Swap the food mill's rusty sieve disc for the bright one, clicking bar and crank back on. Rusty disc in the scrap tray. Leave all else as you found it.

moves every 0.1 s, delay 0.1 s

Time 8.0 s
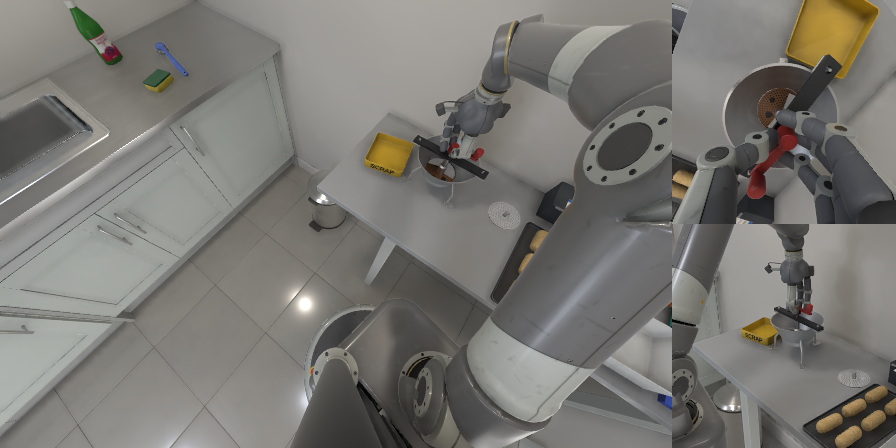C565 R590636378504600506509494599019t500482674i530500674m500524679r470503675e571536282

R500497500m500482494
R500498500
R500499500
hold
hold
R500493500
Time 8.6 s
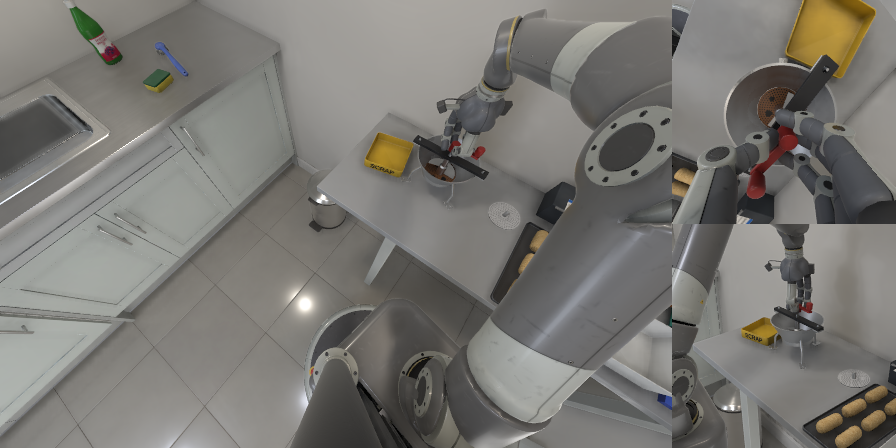C565 R590635378504600506509494599019t500482674i530498674m500525679r470503675e571536281

R499486498501500500500t500516494m500480494r500495498
R495483490502501500500
R490484480502501501500
R485490469503502502500i500499500m500479493r500493498
R481500460503502503500
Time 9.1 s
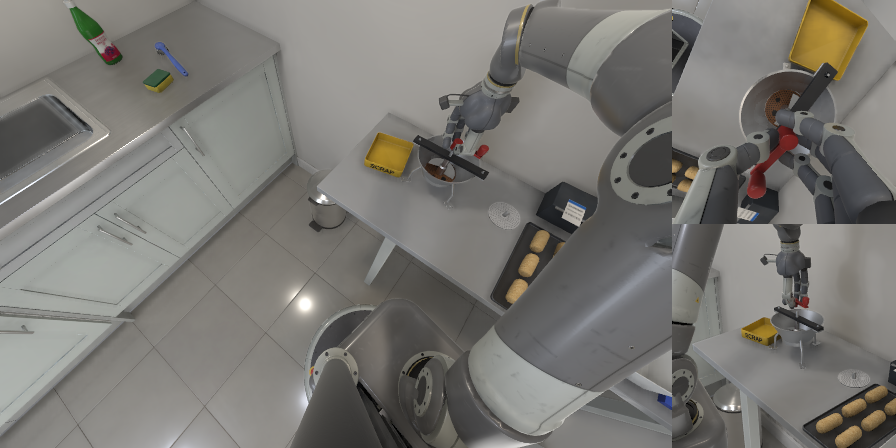C565 R586628370503599510511490599019t500483674i530498674m500525679r470503676e568529270

R479509456504502504500
R479516457504503504500
R480522459504503504500
R482526462504503504500
R484531466504503504500m500478492r500493496
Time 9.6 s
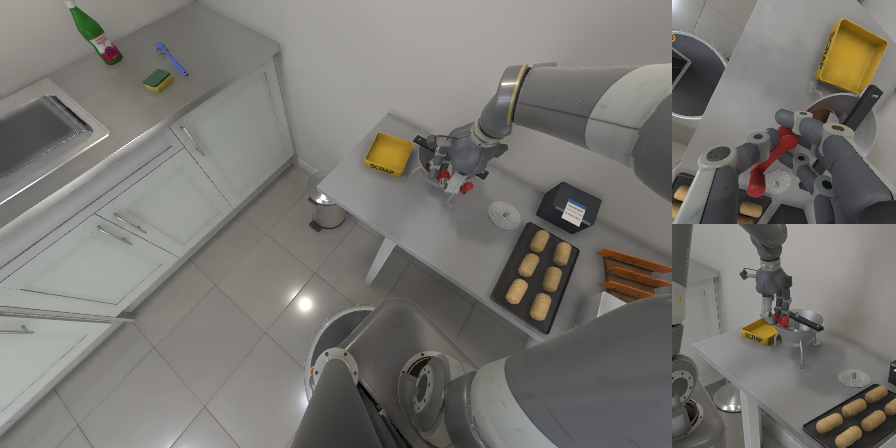C565 R576636349497598518517483597019t500482675i530497674m500525679r470502676e562522253

R485535469505503504500
R487540474504502504500
R490543479504502503500
R494546487504502503500
R498545493503502503500
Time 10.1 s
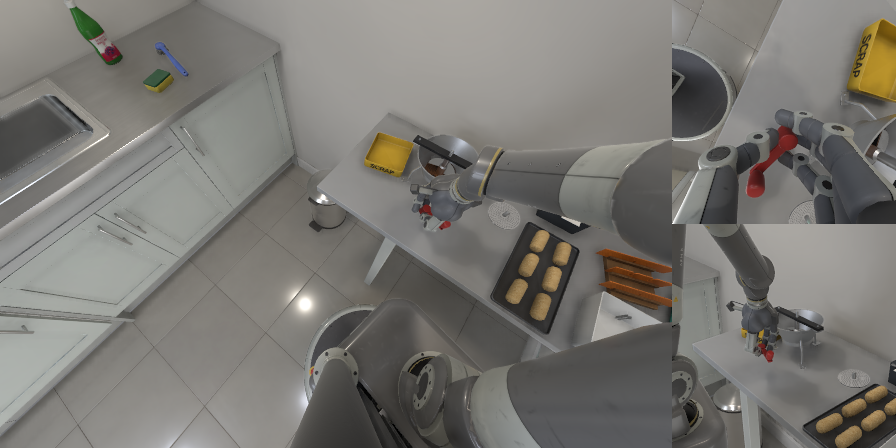C565 R569658335492596526522476594019t500482675i530497674m500525679r470502676e561520248

R500537497
R500528499
R499518500
R500511500
R500505500
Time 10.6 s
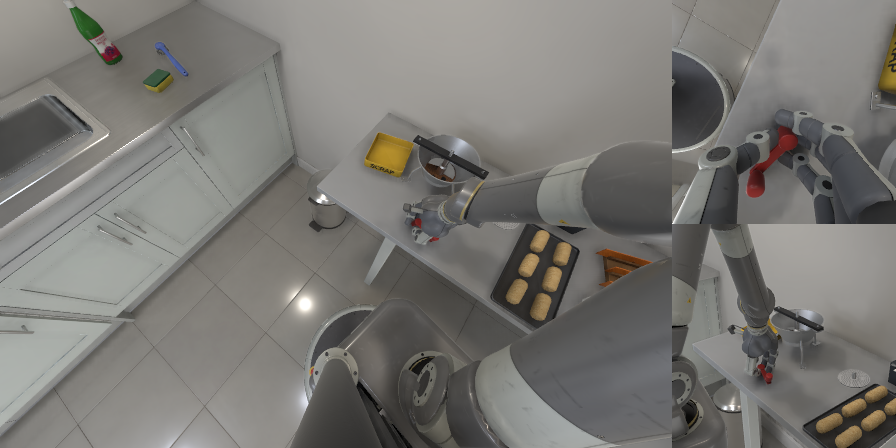C565 R568674334490595528524475594019t500483674i530497674m500525679r470502676e569525261

hold
hold
Rt500508498m500488497r500496499
R500501500t500501500m500499500r500499500
Rt500498500i500502500m500501500r500501500
Rt500497500i500503500m500502499r500502499
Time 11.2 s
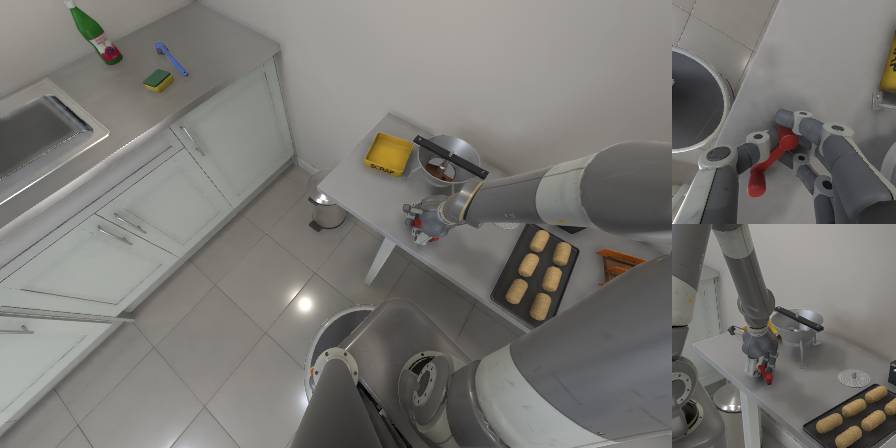C565 R568674334490595528524475594021t500482675i530497674m500527680r470503677e569525261

R500501500t500496500i500505500m500503499r500503499
Rt500490501i500514502m500506499r500513500
Rt500483501i500517502m500509499r500516500
Rt500481502i500519503m500505499r500520501
Rt500481503i500517503m500499500r500513502
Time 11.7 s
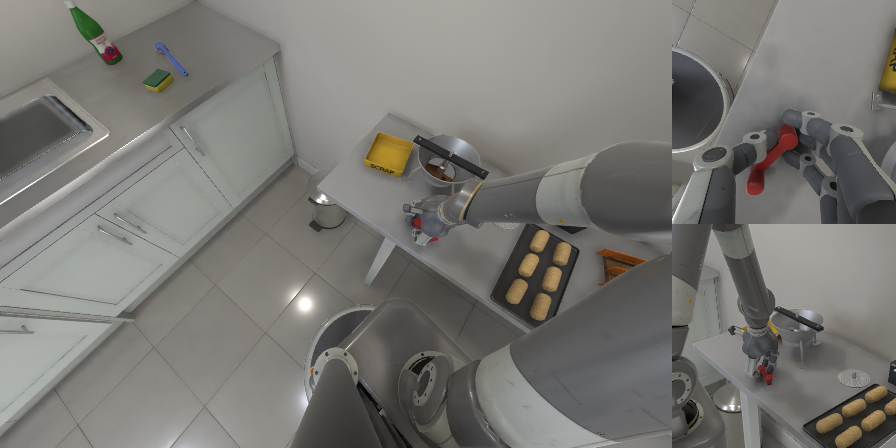C565 R569674334490595528524475594035t500476673i530512675m500535678r470517676e569525261

Rt500482503i500512502m500494500
R499501499t500481503i500509501m500495500r500505501
R499495498t500481503
R499486499t500483503
R500473501499502500500
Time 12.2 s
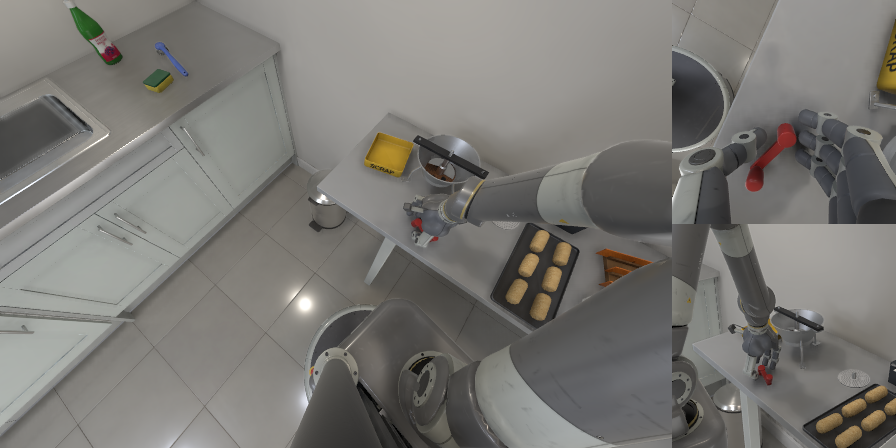C565 R568672334490596528524475594050t500457676i530528678m500530678r470529678e567524258

R501461503498504501500t500508500
R504455508496505501500t500515499
R507453513494507500500
R509455519493508500500t500509499
R512458525492509499500
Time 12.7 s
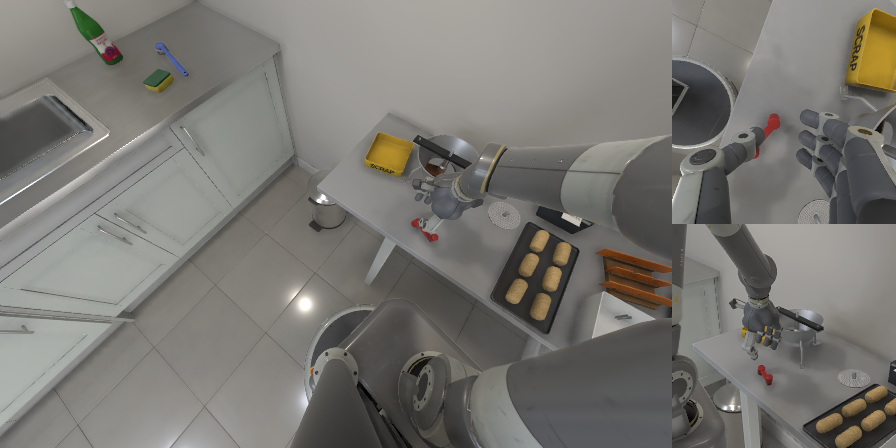C565 R570650338492597523534481592042t500465676i530529678m500530678r470529678e560520247

R515462531492509499500
R517467535493509499500
R519473538493510499500
R521479541493510499500
R522487544493509499500
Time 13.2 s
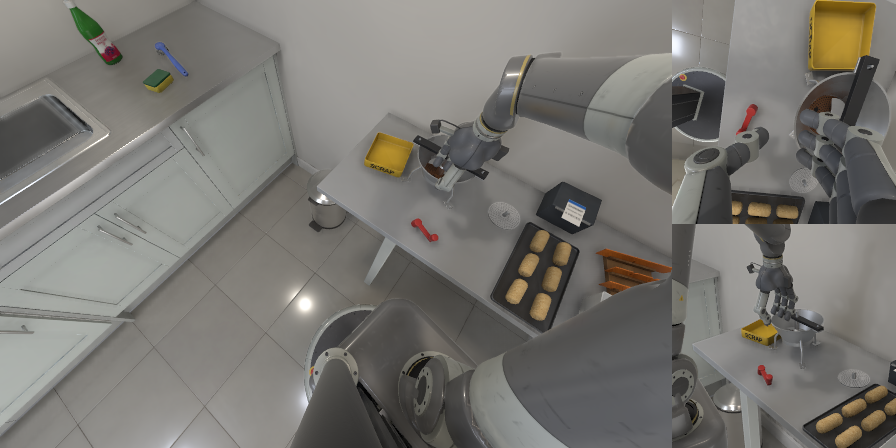C565 R580631356496599510550493586039t500468676i530529678m500530678r470529678e565525263

R521496544494508498500
R520507541495507498500
R517517535497506498500
R511527522499503499500
R505531510500501499500
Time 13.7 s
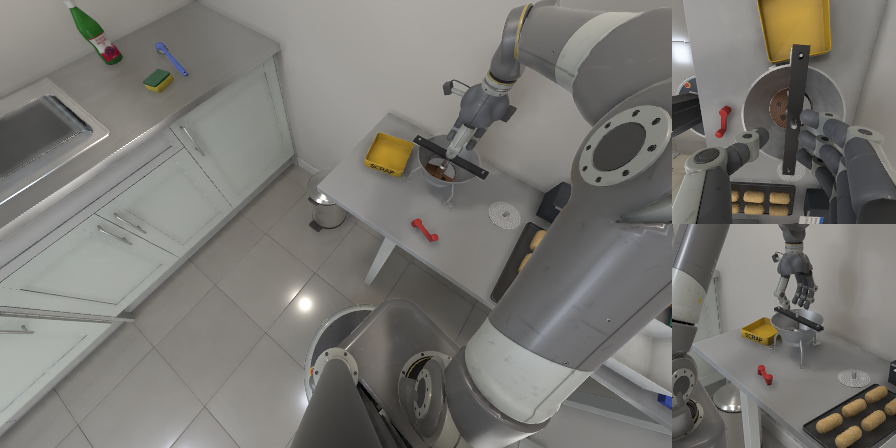C565 R590634377500600500561501579039t500468676i530529678m500530678r470529678e570539285

R502525502
R501516500
R500507499
hold
hold
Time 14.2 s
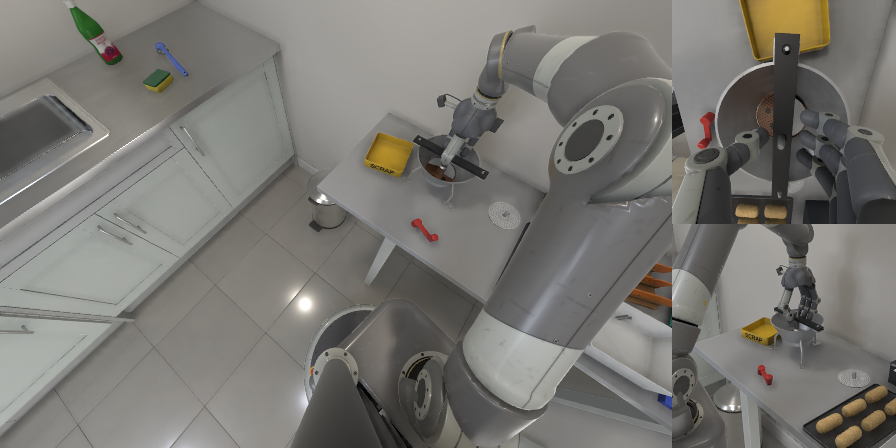C565 R591643378500600500561500579039t500468676i530529678m500530678r470529678e571541288

R500501500t500502500i500499500m500498500r500499500
R500502500t500505500i500496500m500495500r500495500
R500502500m500495500
Rt500505500i500496500m500495500r500495500
Rt500505500i500496500m500495500r500495500
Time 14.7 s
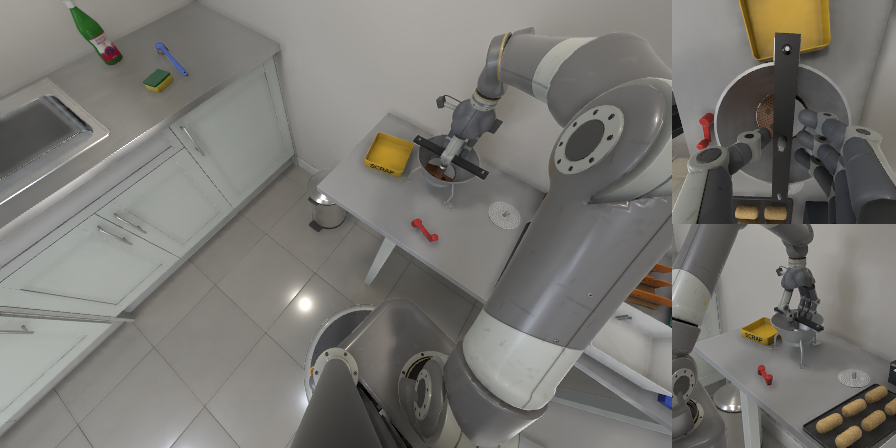C565 R591644379500600500561500579031t500472676i530526678m500526678r470525678e571541288

Rt500505500i500496500m500495500r500495500
Rt500500501i500496500m500495500r500495500
Rt500499500i500496500m500495500r500495500
Ri500496501m500499500r500500499
Ri500496500r500501499
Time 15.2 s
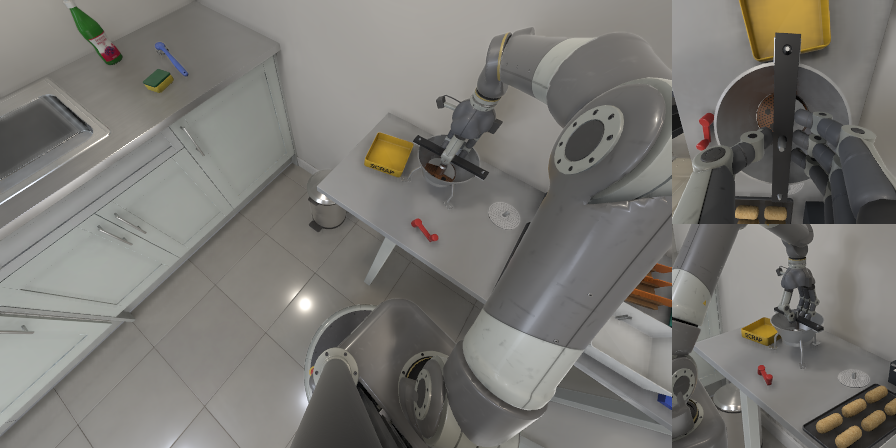C565 R591644379500600500561500579024t500473676i530521678m500520679r470520678e571541288

Rt500502500i500501500m500498500r500499500
Rt500511497i500497498m500493498r500494499
Rt500519493i500492496m500489496r500489497
Rt500524490i500487496m500486495r500486496
Ri500488496r500487495
Rm500486495
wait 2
R500497499
R500494499
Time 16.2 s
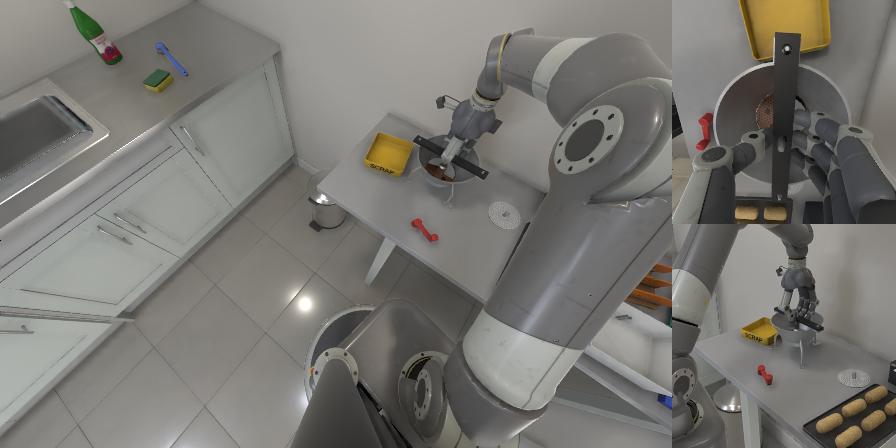C565 R591644379500600500561500579020t500476676i530519678m500519678r470519678e571541288

R500493499
R500491499
R500495500
R500497501
hold
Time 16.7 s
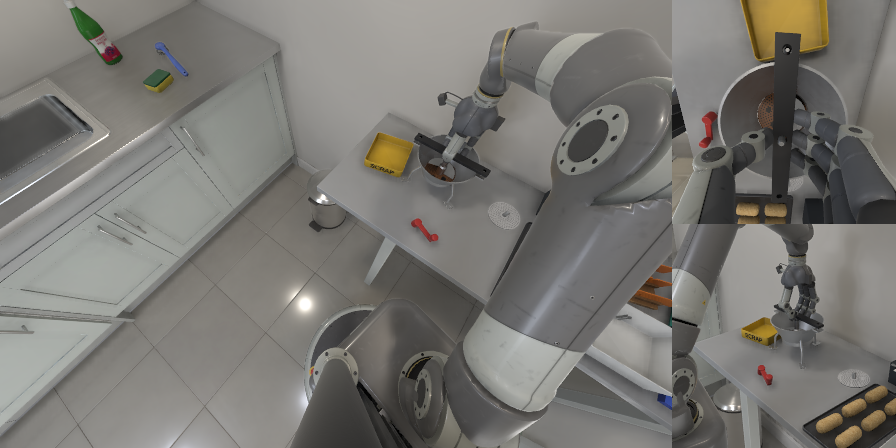C565 R591641378500600500561500579020t500476675i530519678m500519678r470519678e571540287

hold
hold
R500493500
R500484500
R502476501
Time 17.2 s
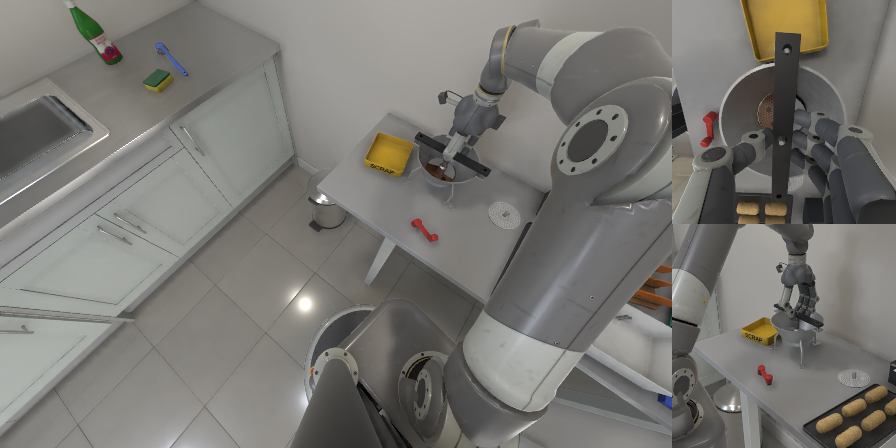C565 R591639379500600500561500579020t500476675i530519678m500519678r470519678e570540286

R505474505
R513480516
R521491527
R525509532
R524524531
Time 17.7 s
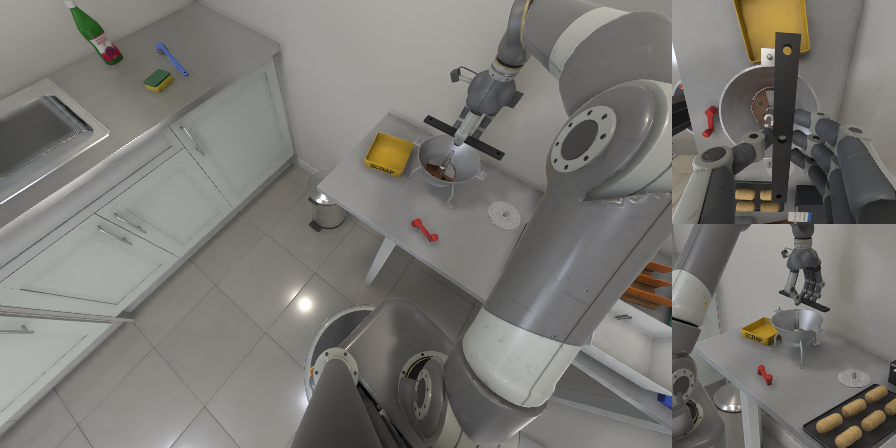C565 R596629386500600500561500579020t500476675i530519678m500519678r470519678e573544291

R517531521
R509530511
R503521504
R500513501
R500506500
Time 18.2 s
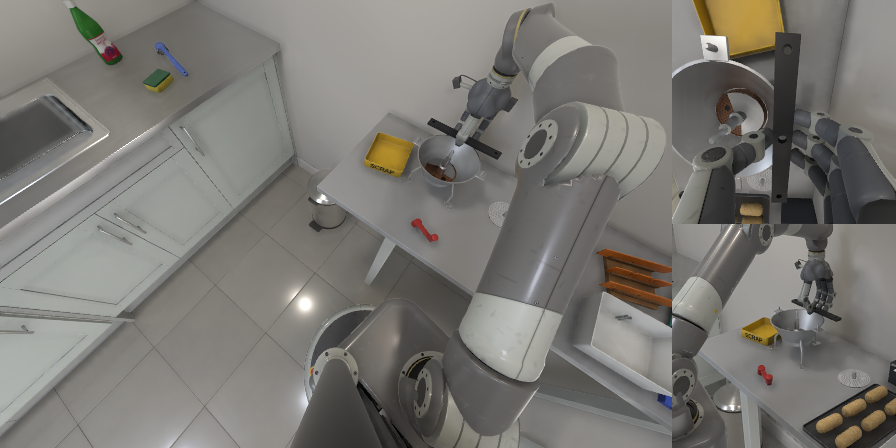C565 R603643395500600500561500579020t500476675i530519678m500519678r470519678e577558302

hold
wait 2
Rt500512496i500494498m500493498r500493498
Rt500500499i500499500m500499500r500499500
R500499500t500498500i500501500m500501500r500501500
Rt500498500i500503500m500503500r500503500
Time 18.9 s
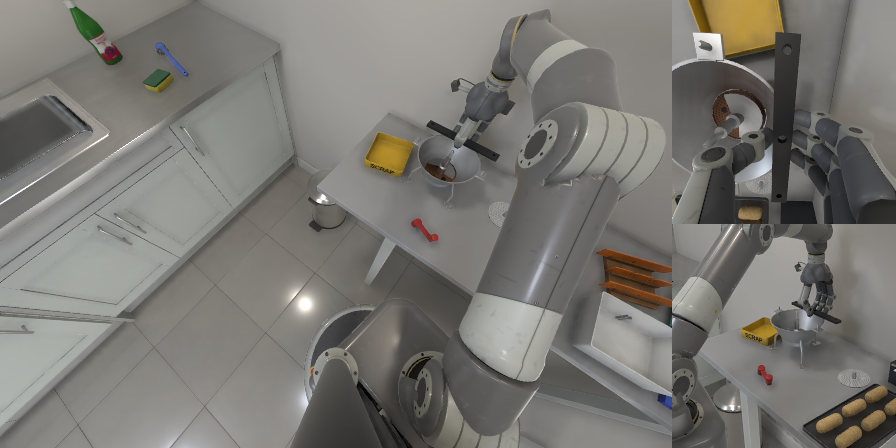C565 R604644395500600500561500579022t500474676i530519678m500519679r470519678e577558302

Rt500497500i500504500m500504500r500504500
Rt500496500i500506500m500508500r500507500
Ri500505500m500506500
Rt500501500i500502500m500502500r500502500
R500495499
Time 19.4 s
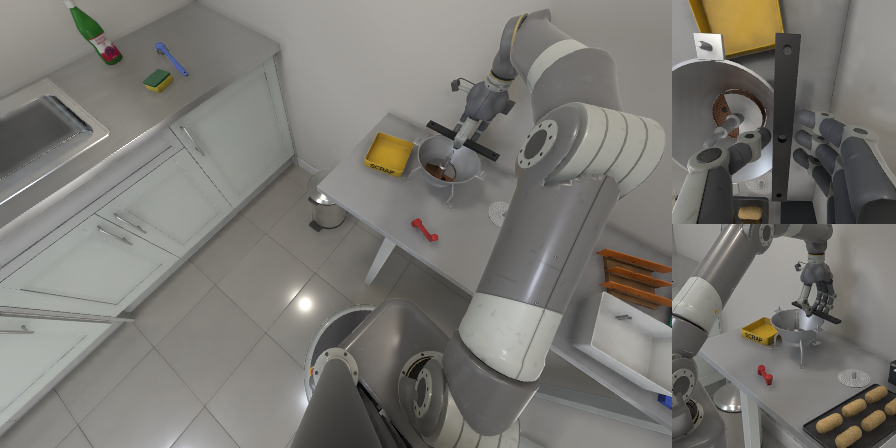C565 R604644395500600500561500579034t500470676i530526678m500527679r470526678e577558302

R500488499
R499479498503502501500
R497474495509505503500
R495474490513507505500
R493478485514508506500
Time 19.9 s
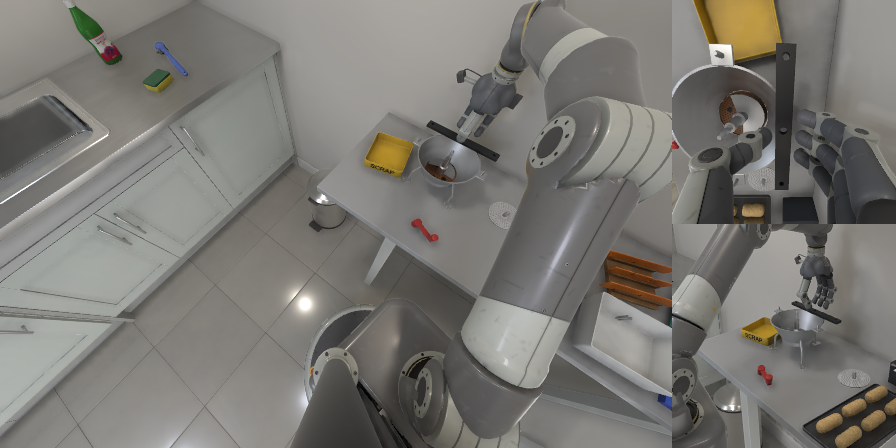C565 R602635394498600509565495576031t500472676i530526678m500526678r470526678e577547292

R491485484515508506500
R489489483515508507500
R488492481514508507500
R488496480514508508500
R487501480514508509500
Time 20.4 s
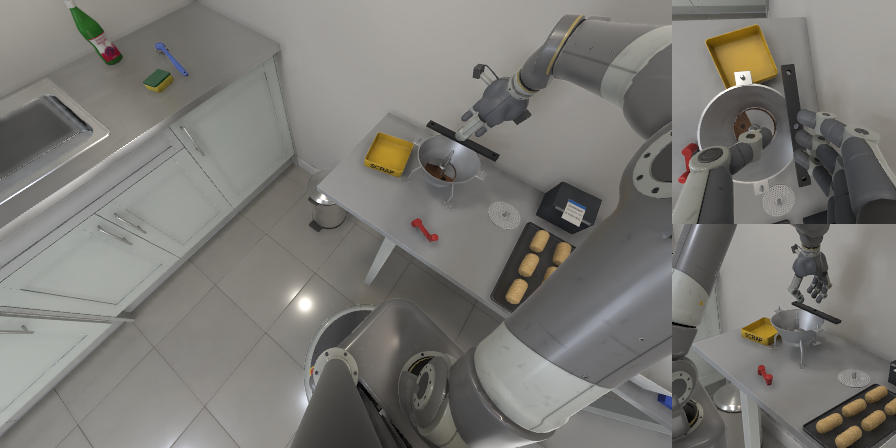C565 R596628385489592537577484561030t500472676i530526678m500526678r470526678e575530269

R487506480514508509500
R489515483513506508500
R492524487511505507500
R496531493507504506500
R499534497
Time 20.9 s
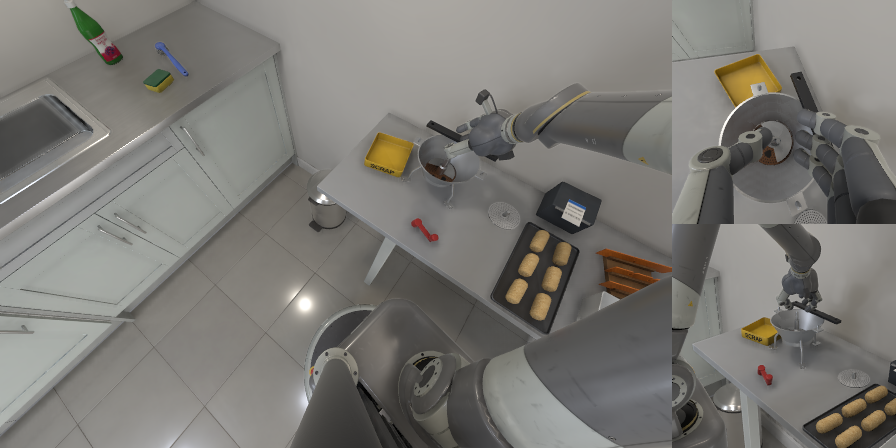C565 R591634377483580558586483548030t500472676i530526678m500526678r470526678e577526258

R500531500
R500523500
R500513500
R500505499
hold
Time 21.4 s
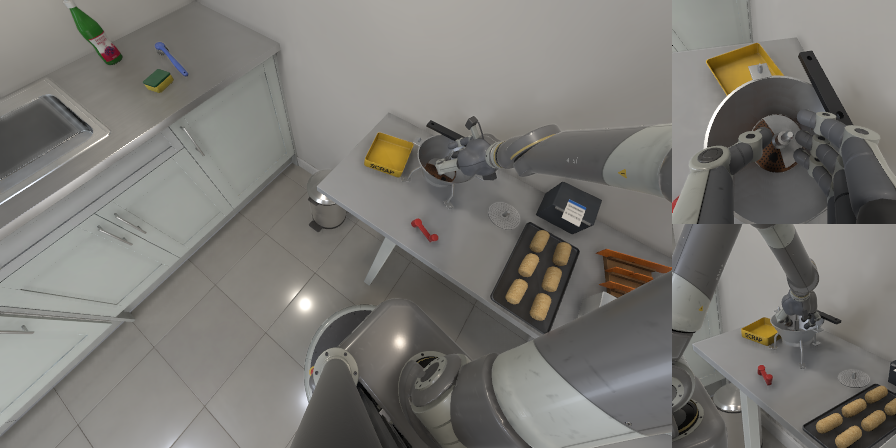C565 R591648377482578560587485546030t500472676i530526678m500526678r470526678e585530262

hold
R500500500m500498499r500499500
R500501499t500505500i500496500m500494499r500495500
R500503499m500494500
R500502499i500496500r500495500
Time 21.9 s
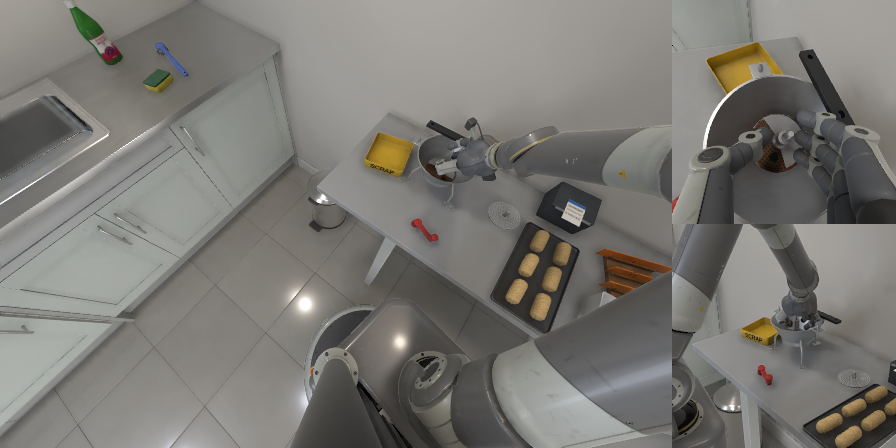C565 R590648376482578560587485546025t500474676i530524678m500522678r470523678e586530262

Rt500505500i500495500m500496500r500495500
Rt500504500m500495500r500495500
Rt500504500i500495500m500495500r500495500
Rt500504500i500495500m500500499r500495500
Rt500499500i500495500m500501499r500495500
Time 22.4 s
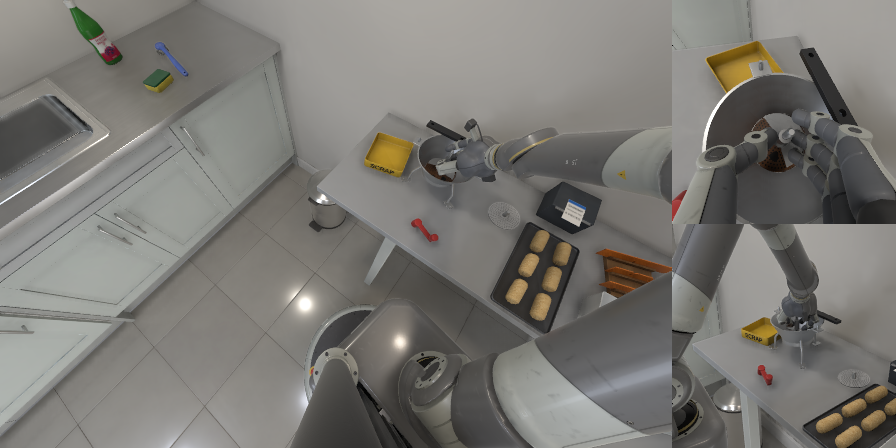C565 R591649376482578560587485546015t500480676i530517678m500518679r470516678e586530262

Rt500499500i500495500r500495500
Ri500495500r500495500
Ri500495500r500495500
Ri500495500r500496500
Rt500502500i500500499r500499500
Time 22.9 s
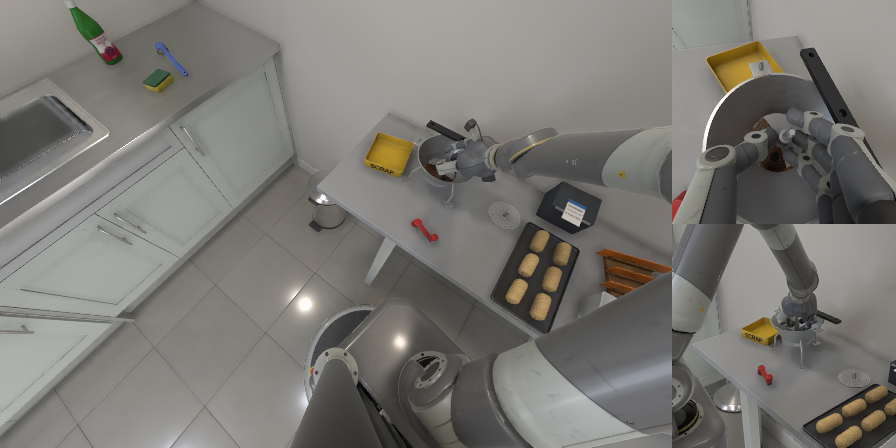C565 R590649376482578560587485546017t500479676i530510678m500520678r470509678e586530262

Rt500505498i500500499m500498499r500499499
Rt500508497i500499499m500496499r500498498
Rt500508497i500498499
R500499500i500497499m500495499r500498499
R500493500m500494498
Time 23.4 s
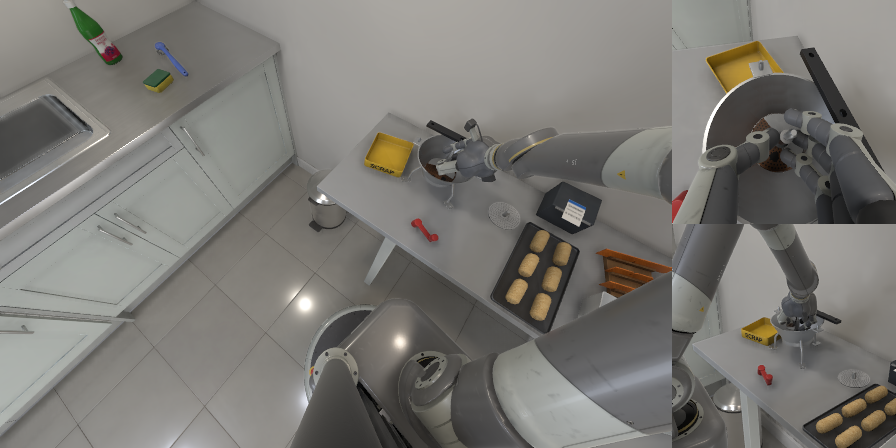C565 R590649376482578560587485546014t500482675i530508677m500520678r470506677e586530262

R500486499m500493498
R500479499r500499500
R500473498
R501467492m500492497
R503462484
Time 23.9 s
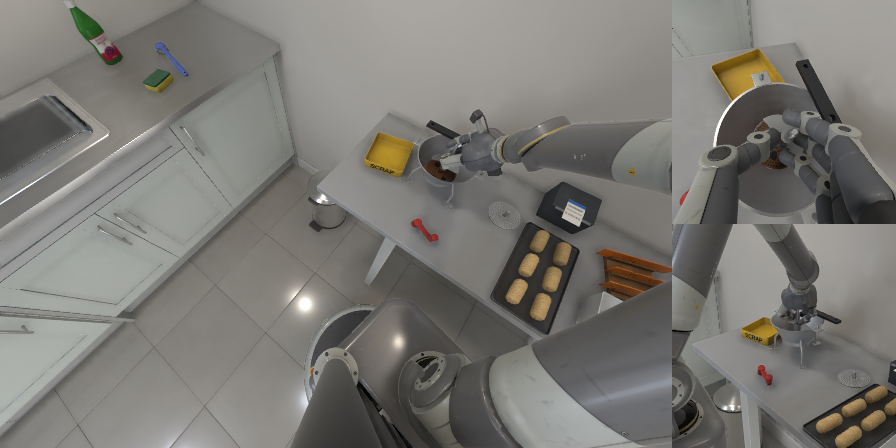C565 R590639375482578560587485546014t500483675i530506676m500520678r470505676e578526256

R506464471500500499500
R507472462
R508483456
R509493453
R510505452501500500500
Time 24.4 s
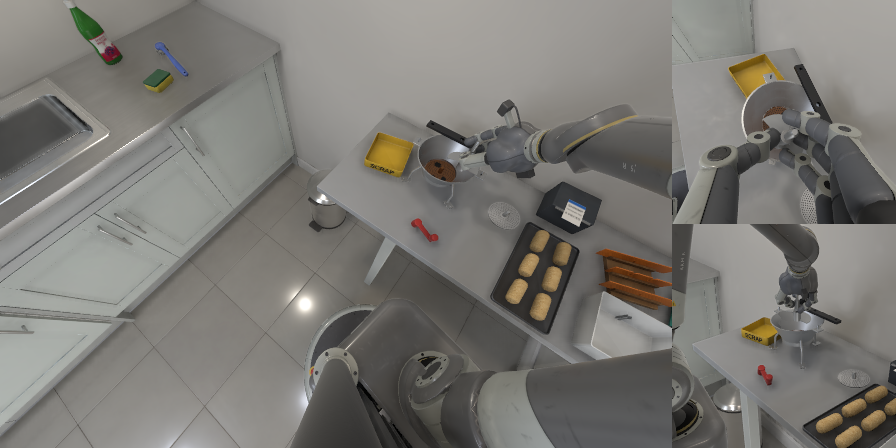C565 R594624357483578560587483546013t500483675i530506676m500520678r470504676e563519239

R509515453
R508525458
R507534465
R506541473
R504545480
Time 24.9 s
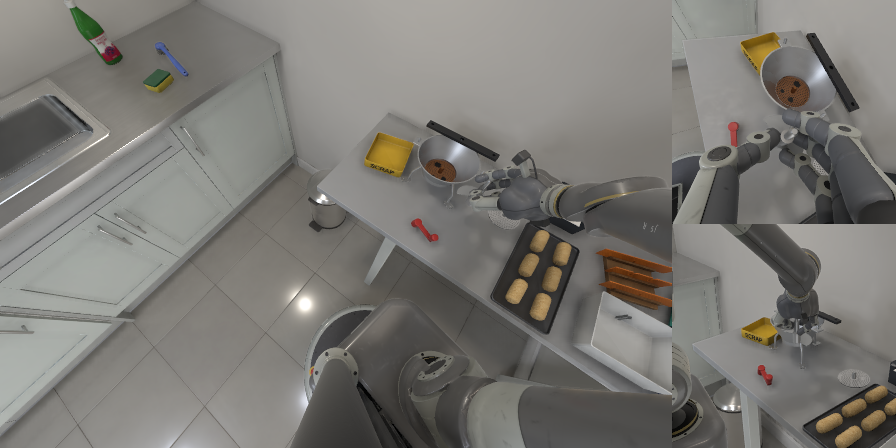C565 R599636334483577561587483546013t500483675i530506676m500520678r470504676e562519236

R502547488500500499500
R501546494
R500539497
R500528499
R500518499
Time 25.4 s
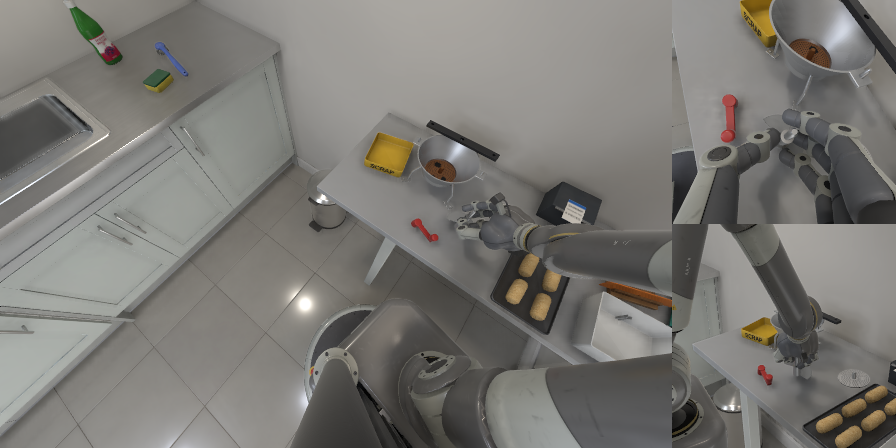C565 R599660329483577562587482546013t500483675i530506676m500520678r470504676e580524245

R500511500
hold
R499500500
Rt500504499m500491497
hold
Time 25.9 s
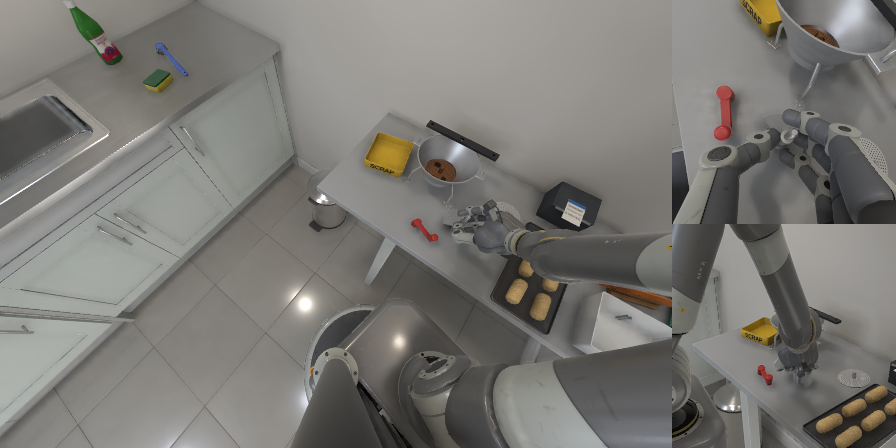C565 R600664330484577561587482546013t500483675i530506676m500520678r470504676e583525247

R501500500t500503499m500494498
Rt500501499m500498499
R500499500t500499500i500501500m500501500r500501500
Rt500498500i500503500m500502500r500503500
Rt500497500i500504500m500503500r500504500
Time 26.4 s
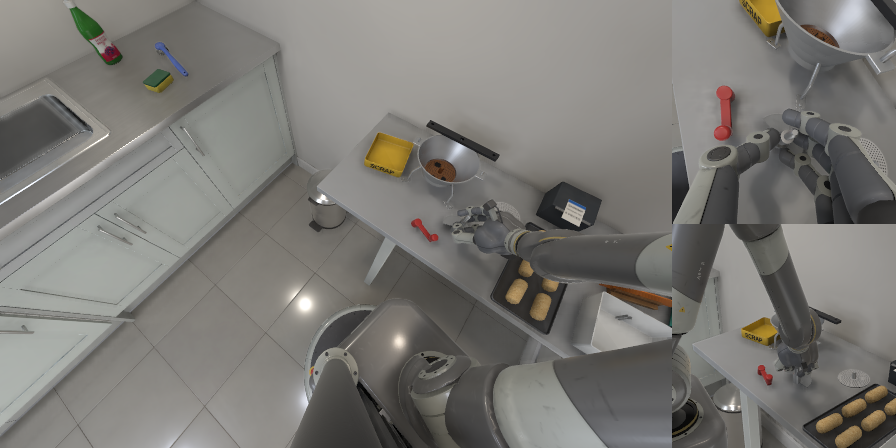C565 R600664330484577561587482546016t500482675i530507676m500521678r470505676e583525247

Rt500496500i500505500m500504500r500505500
Rt500493500i500513501m500505500r500515501
Rt500495501i500512502m500502500r500514502
Ri500510502m500499500r500512502
R500496500t500499501i500504501m500497500r500505501
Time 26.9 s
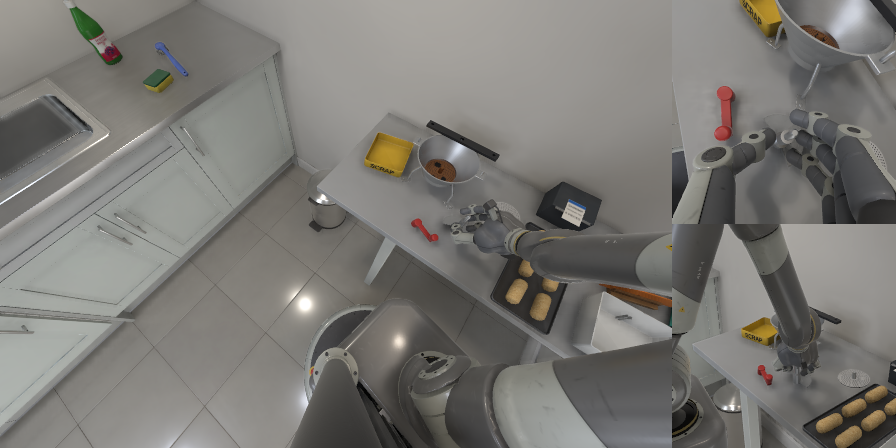C565 R600664330484577561587482546027t500476675i530518677m500526678r470518677e583525247

R500489500
R500478500
R500466500m500499500
R499462503498502501500
R497469509494505503500
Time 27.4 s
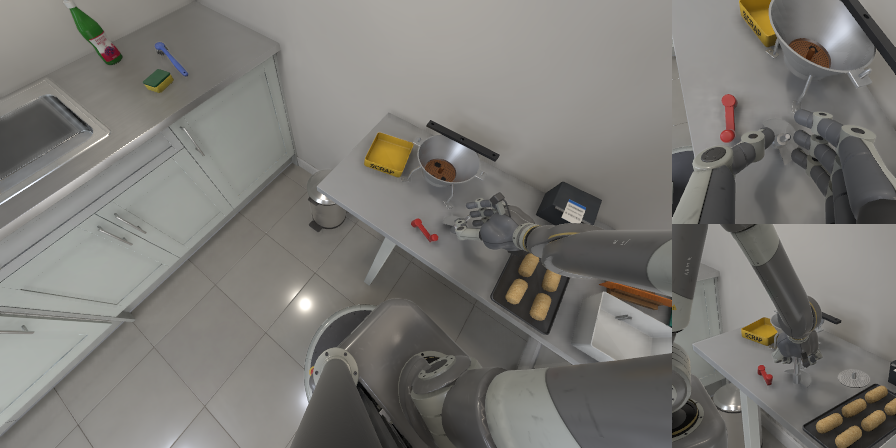C565 R600652330484577561587482545025t500475676i530522678m500523678r470522678e570520240

R498475514491508503500
R498480517491509503500
R496484519491509503500
R496486521491510503500
R496488522491511503500
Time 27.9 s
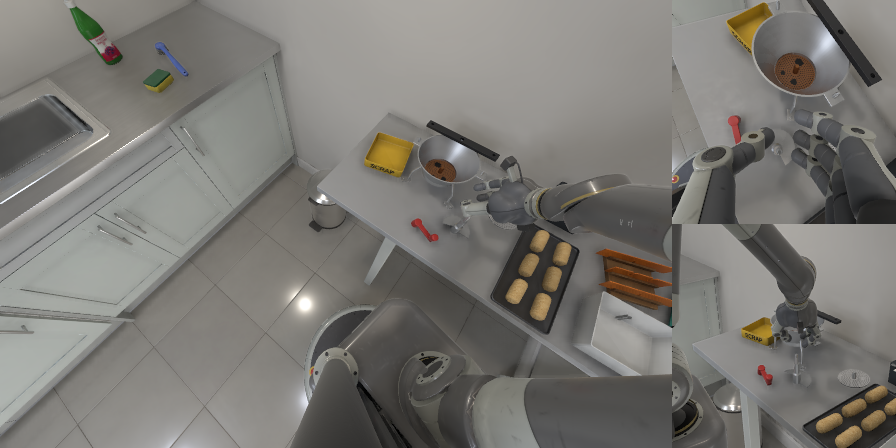C565 R598640338488586550594493533024t500475676i530522678m500523678r470522678e564519240

R495489523490512503500e500502514
R495491524489513502500
R494491529488515502500
R494493529488515501500
R495495527489514501500
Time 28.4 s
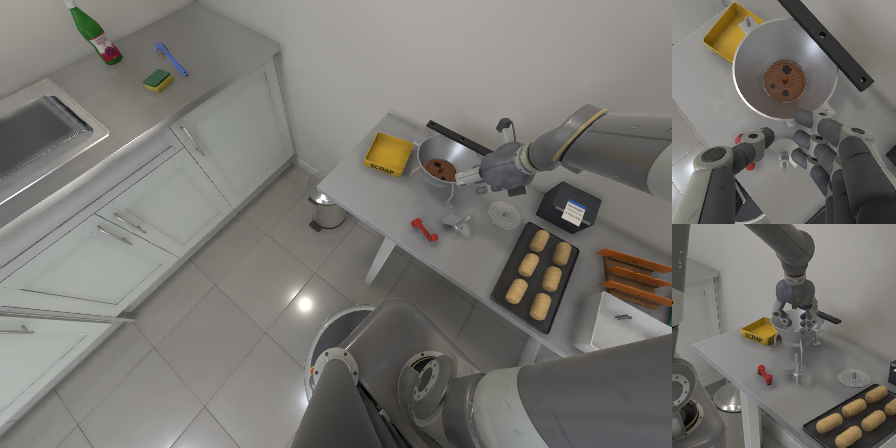C565 R595635351494594534599502510024t500475676i530522678m500523678r470522678e566521250

R495497527490514500500
R495500527490514499500
R494502527490514499500
R494505527491515498500
R494511527491515497500
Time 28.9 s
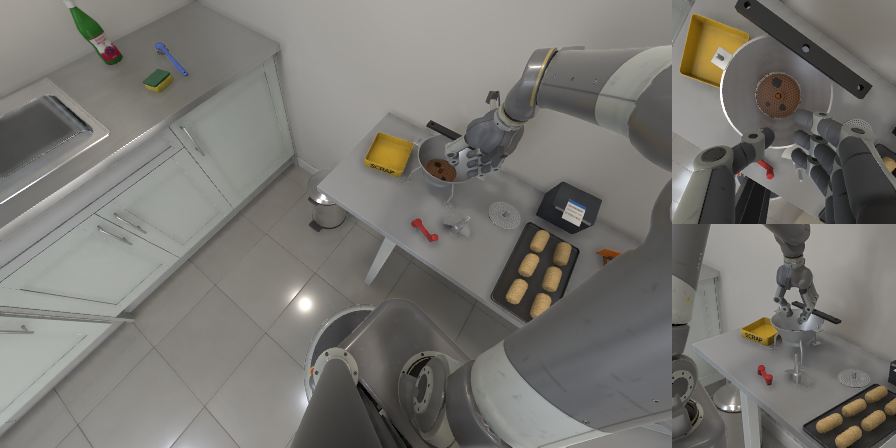C565 R593634364501599517599502485024t500475676i530522678m500523678r470522678e567527266

R494516526491515497500
R496522522492514497500
R497528518492514496500
R498533512494510497500
R498536507497506498500
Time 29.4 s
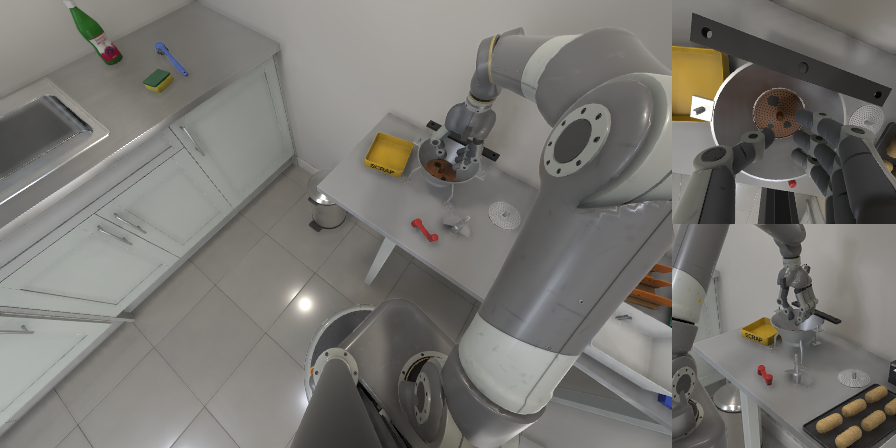C565 R590647378510599497590490457024t500475676i530522678m500523678r470522678e565543291

R500530501499503499500
R500520500
R499510500
hold
hold
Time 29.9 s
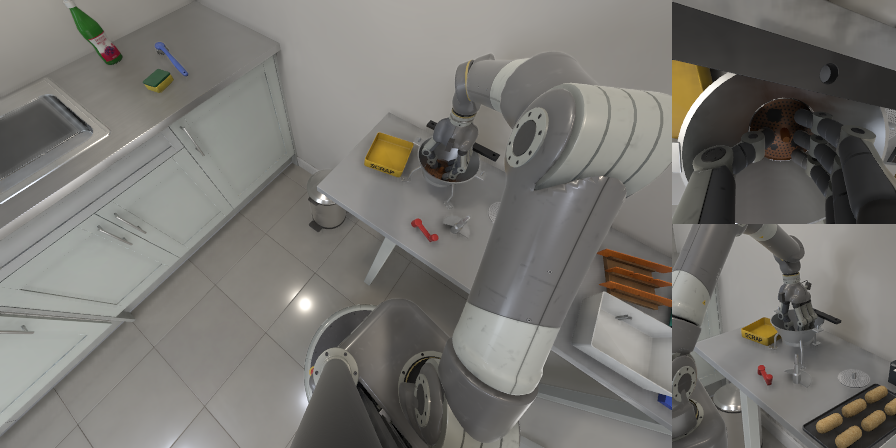C565 R590658379511599494588488454024t500475676i530522678m500523678r470522678e565547295

hold
R500501499t500504500i500497500m500496500r500497500
R500502498t500505500i500495500m500494500r500495500
Rt500505500i500495500r500495500
Rt500505500i500495500m500494500r500495500
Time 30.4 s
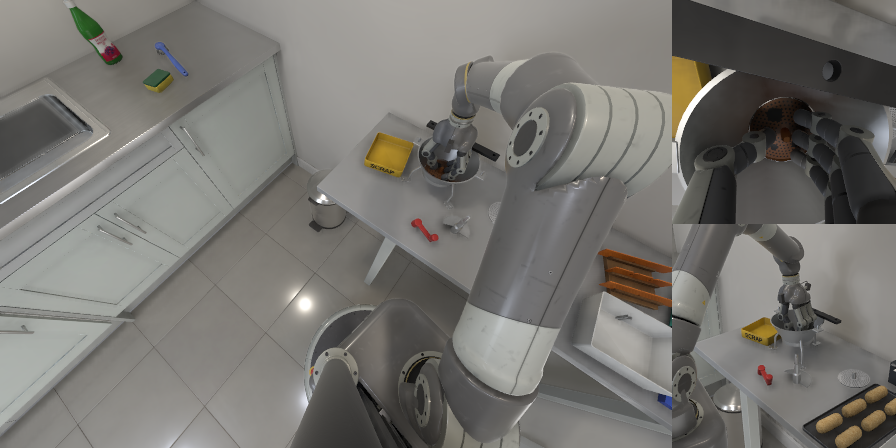C565 R589659378511599494588488454019t500478676i530520678m500520678r470520678e565547295

Rt500505500i500495500m500500499r500495500
Rt500505500i500495500m500501499r500495500
Rt500505500i500495500r500495500
R500500500t500500499i500495500r500495500
Rt500499500i500495500r500495500
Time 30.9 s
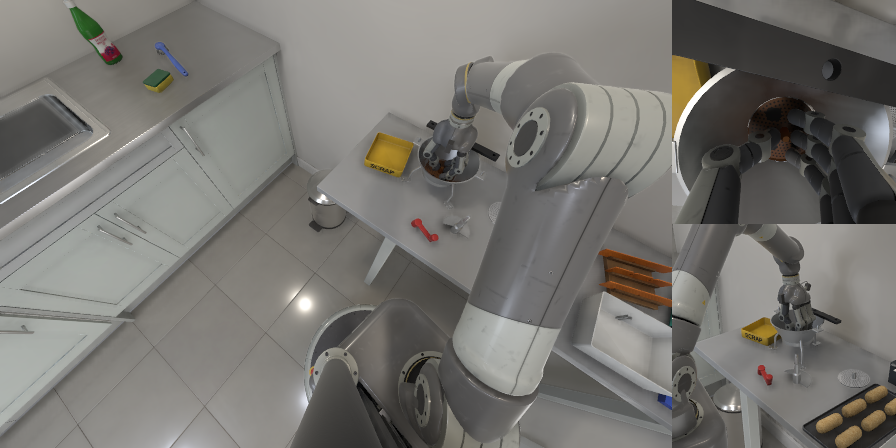C565 R589659378511599494588488454012t500484676i530512678m500519678r470512678e565547295

Rt500502500i500499500r500499500
Rt500506498i500499499m500498499r500499499
Rt500509497i500498498m500496499r500498498
Rt500509496m500495498
Rt500508497i500498499m500494498r500498499
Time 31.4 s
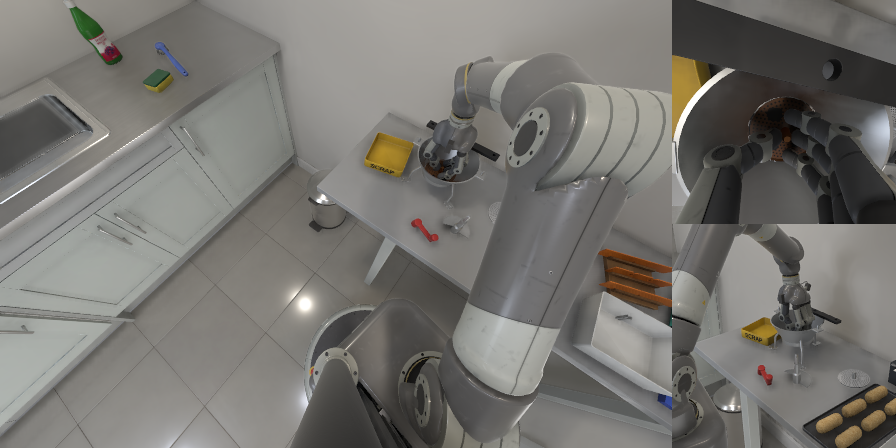C565 R589659378511599494588488454010t500486675i530508677m500520678r470509677e565547295

R500499500
R500492500t500506498
R500483499m500493498
R500471499
R499461501
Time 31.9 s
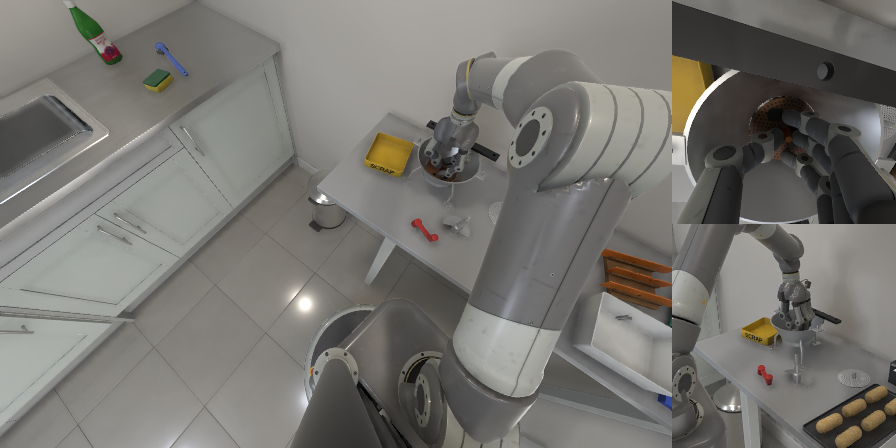C565 R589654378511599495588488454009t500488675i530506676m500520678r470507676e564544293

R497453503
R495448504499501499500
R492446506
R488448509
R481452515499501500500
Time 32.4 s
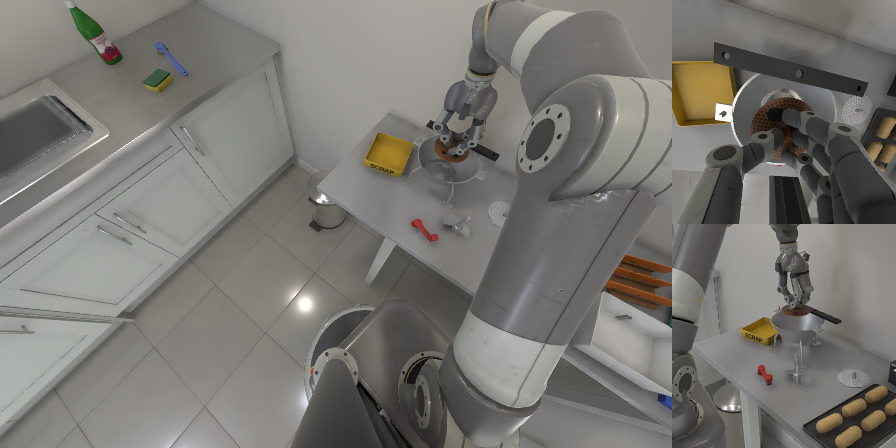C565 R586627381511599494587487453009t500488675i530506676m500520678r470507676e561540289

R474459520499501499500
R466476526499501499500
R461493530
R461512531
R463527529500501499500
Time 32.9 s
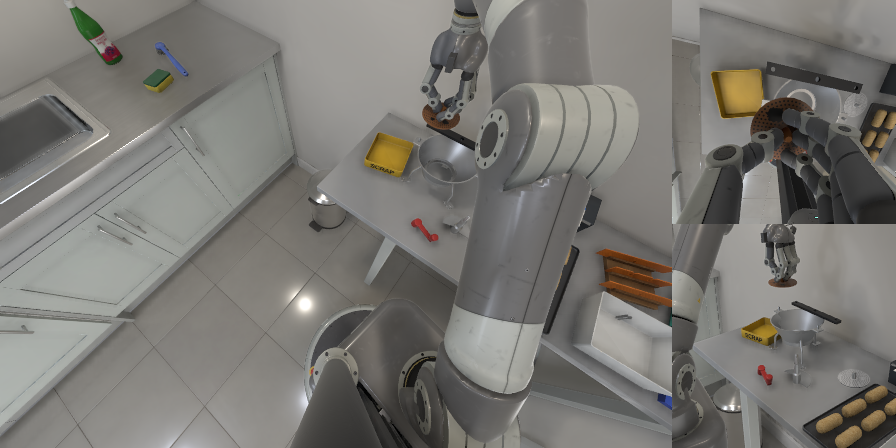C565 R569612394512599493587486452009t500488675i530506676m500520678r470507676e554553302

R468537525
R473542522500501500500
R478546518500501500500
R482550514
R487552510
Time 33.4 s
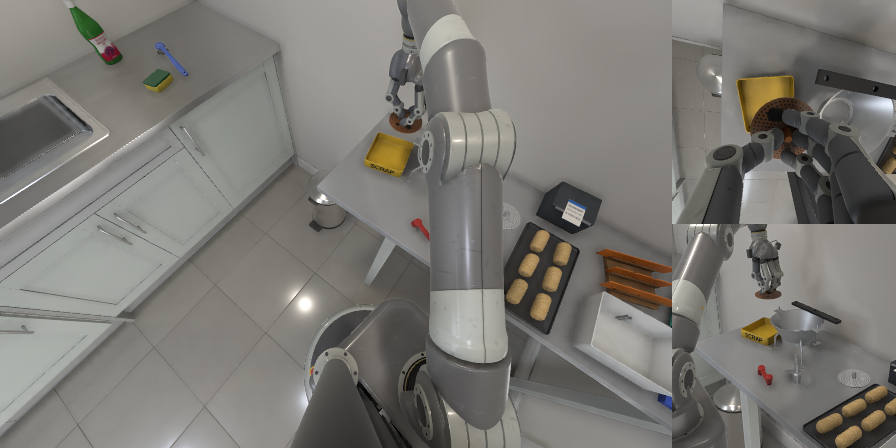C565 R553635406513599492585484450009t500488675i530506676m500520678r470507676e547571313

R491553507500501500500
R496554504
R498553502501500500500t500505498m500491497
R500543500
R501533499
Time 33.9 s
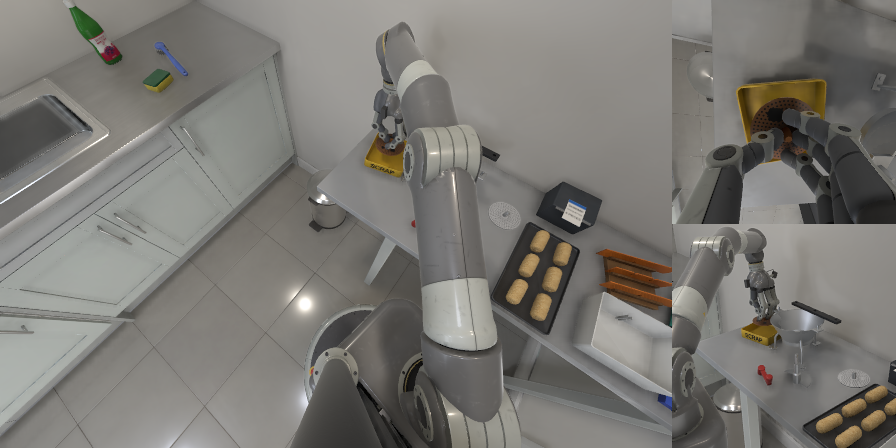C565 R550664408514599491585484450009t500488675i530506676m500520678r470507676e546580317

R501522500
R500514500
R500505500
hold
hold
